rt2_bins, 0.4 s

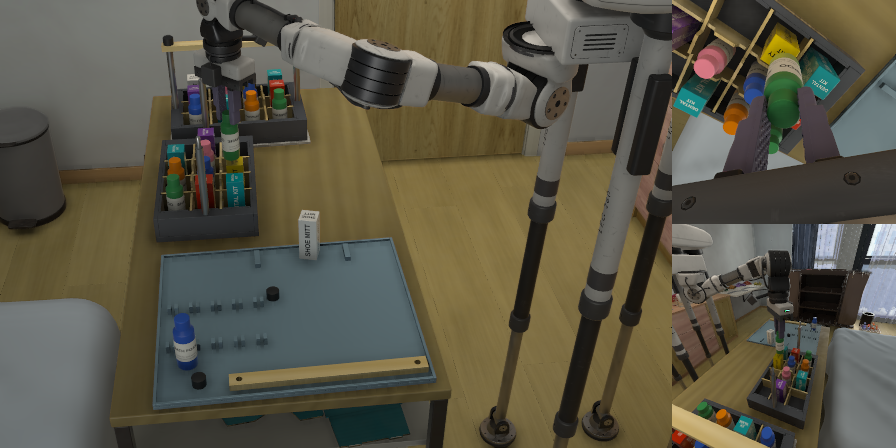R 781 -132 207, 0 0 -100, -73 68 0, 23. Base. Camera 747 1297 959, -10 -81 -58, -99 12 0

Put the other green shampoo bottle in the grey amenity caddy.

0 125 95 120 128 127 184 209 128 128 128
